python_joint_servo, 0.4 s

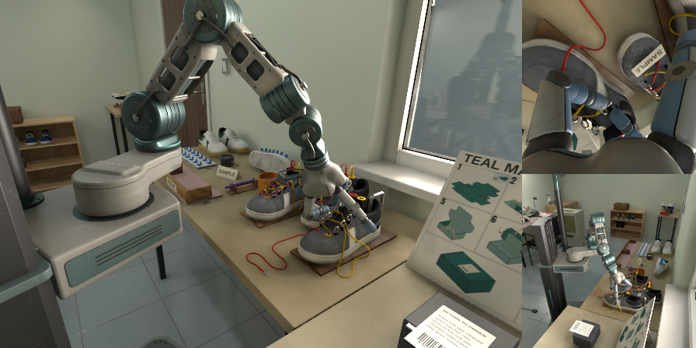R joints -17 92 33 111 -21 19 -44, 444 -336 91, 39 -15 -91, 85 -32 42, 13, tips 0 -16 127, 123 0 139, 0 16 127, -124 0 138. Torso joints 586. Base. Camera -229 -583 456, 77 54 -35, 58 -82 0
arm.servo_j([-0.304, 1.603, 0.583, 1.940, -0.363, 0.330, -0.772])
arm.gripper.move(0.013)
arm.move_thumb(0.000, -0.016, 0.127)
arm.move_index(0.123, 0.000, 0.139)
arm.move_middle(0.000, 0.016, 0.127)
arm.move_ring(-0.124, 0.000, 0.138)
torso.move(0.586)
base.move(0.000, 0.000, 0.000)

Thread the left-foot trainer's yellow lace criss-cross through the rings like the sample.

arm.servo_j([-0.300, 1.592, 0.608, 1.931, -0.360, 0.312, -0.774])
arm.move_thumb(0.000, -0.017, 0.128)
arm.move_index(0.124, 0.000, 0.138)
